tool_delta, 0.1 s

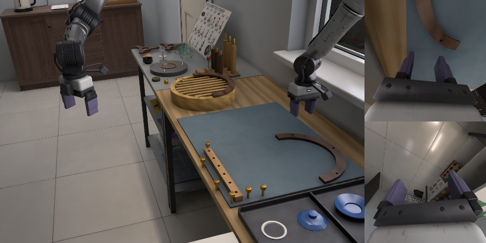R -341 471 1024, 0 100 0, 83 0 -56, 94. L 400 572 1143, 0 100 0, -96 0 -27, 48. Base. Camera 669, -2 46 89, 100 4 0

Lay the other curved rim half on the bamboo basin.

R500500500 L554489501500500500500 B500500500
